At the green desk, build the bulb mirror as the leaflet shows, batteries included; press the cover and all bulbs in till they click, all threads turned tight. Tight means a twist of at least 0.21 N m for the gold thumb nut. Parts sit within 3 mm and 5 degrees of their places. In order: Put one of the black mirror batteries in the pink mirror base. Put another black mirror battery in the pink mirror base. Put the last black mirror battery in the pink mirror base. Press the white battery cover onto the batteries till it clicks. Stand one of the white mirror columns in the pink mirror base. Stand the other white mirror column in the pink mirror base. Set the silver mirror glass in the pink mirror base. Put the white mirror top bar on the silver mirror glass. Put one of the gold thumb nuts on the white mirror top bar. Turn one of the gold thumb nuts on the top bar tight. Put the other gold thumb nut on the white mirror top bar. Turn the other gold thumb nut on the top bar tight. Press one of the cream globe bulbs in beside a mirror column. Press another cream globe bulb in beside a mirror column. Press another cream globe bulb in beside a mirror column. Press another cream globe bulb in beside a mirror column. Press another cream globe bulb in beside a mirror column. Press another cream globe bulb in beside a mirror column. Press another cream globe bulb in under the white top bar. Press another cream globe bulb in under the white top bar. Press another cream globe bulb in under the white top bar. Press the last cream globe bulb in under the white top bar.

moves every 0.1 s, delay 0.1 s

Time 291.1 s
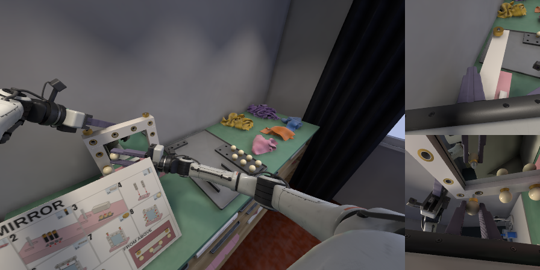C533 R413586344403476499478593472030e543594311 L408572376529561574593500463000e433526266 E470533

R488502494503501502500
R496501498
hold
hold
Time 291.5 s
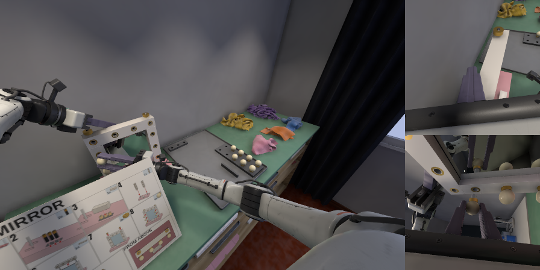C533 R408587342404474499475594476030e540595309 L408572376529561574593500463000e433526266 E470533

hold
hold
R495500505501499500500
R491501510
R490501510500499500500
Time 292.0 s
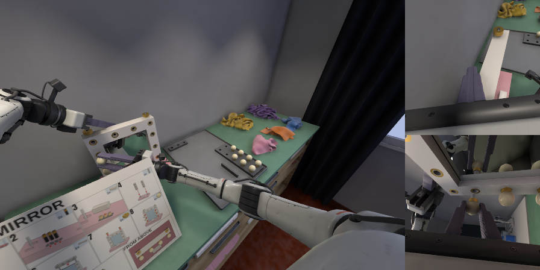C533 R406588344404473497475594477030e536593310 L408572376529561574593500463000e433526266 E470533

R492501508
R495501505
hold
hold
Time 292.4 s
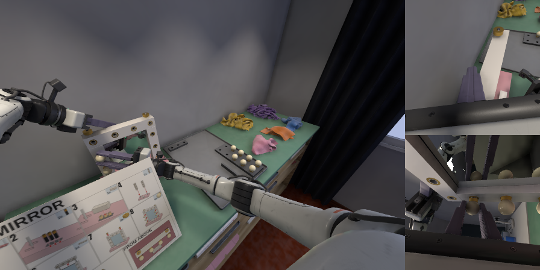C533 R404588346404473497475594477030e532591310 L408572376529561574593500463000e433526266 E470533

hold
R497500504
R494500507
R493500508
R491500510
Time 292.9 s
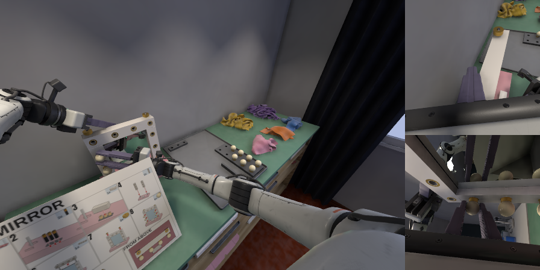C533 R403588347404473496475594477030e529590310 L407572376529561574593500463000e432526267 E470533

hold
hold
hold
R495500507
R497500504
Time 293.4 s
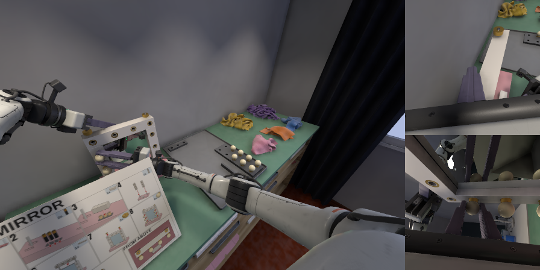C533 R403588347404473495474594477030e528589310 L407572376529561574593501463000e432526267 E470533

R499500501
R501500499
hold
hold
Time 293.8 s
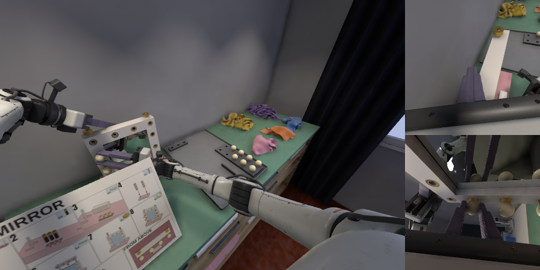C533 R404588346404473498474594477030e531591310 L408572376529561574593500463000e433525266 E470533

R501500498500499499512
hold
hold
hold
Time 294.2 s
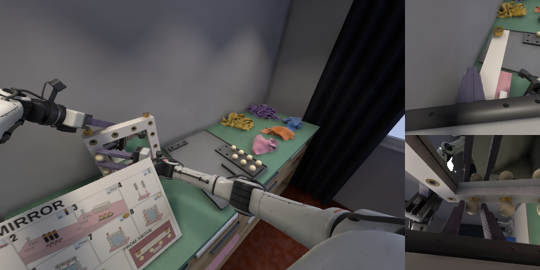C533 R404588346404474497475594477042e532591310 L408572376529561574593500463000e433526266 E470533

R502502501
R512504501500500500500
R526507502499501500500
R539509508495502497500
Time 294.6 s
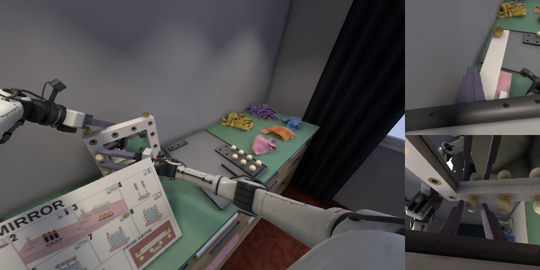C533 R411590347403475498476594475042e538593310 L408572376529561574593500463000e433526266 E470533

R546509513491503494500
R550509517487504492500
R551510519486505490500
R551510520485505490500
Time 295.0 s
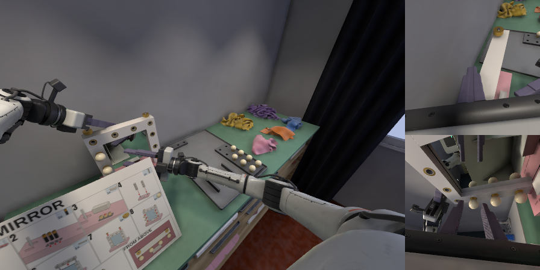C533 R431593354401487508485591461042e563591314 L408572376529561574593500463000e433526266 E470533

R551510520485505490500
R551510520485505490500
R551509520486505490500
R551510520486505489500
